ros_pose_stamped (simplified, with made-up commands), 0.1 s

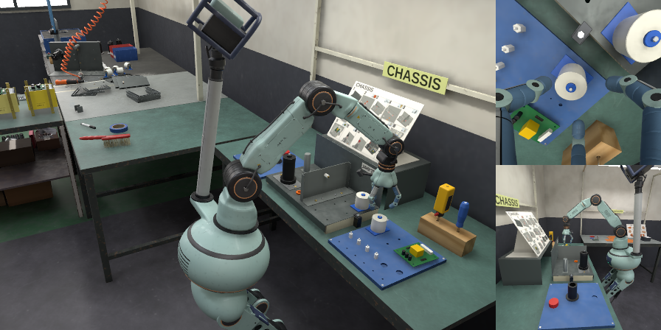R 497 -135 118, -1 1 -100, 98 21 0, 73, tips 0 -44 146, 39 23 146, -38 22 146. Base. Camera -565 -1111 961, 40 80 -45, 90 -45 0
pose: {position: {x: 0.4970, y: -0.1345, z: 0.1176}, orientation: {x: -0.629, y: -0.777, z: -0.003, w: 0.006}}
gripper: {position: 0.0731}
thumb: {thumb_x: 0.0000, thumb_y: -0.0443, thumb_z: 0.1462}
index: {index_x: 0.0389, index_y: 0.0228, index_z: 0.1461}
middle: {middle_x: -0.0382, middle_y: 0.0223, middle_z: 0.1462}
base: {forward: 0.0000, left: 0.0000, turn_left: 0.000}

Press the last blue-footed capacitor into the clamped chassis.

pose: {position: {x: 0.4948, y: -0.1502, z: 0.0956}, orientation: {x: -0.626, y: -0.780, z: -0.003, w: 0.006}}
gripper: {position: 0.0737}
thumb: {thumb_x: 0.0000, thumb_y: -0.0446, thumb_z: 0.1462}
index: {index_x: 0.0392, index_y: 0.0229, index_z: 0.1462}
middle: {middle_x: -0.0381, middle_y: 0.0224, middle_z: 0.1463}
base: {forward: 0.0000, left: -0.0001, turn_left: 0.000}
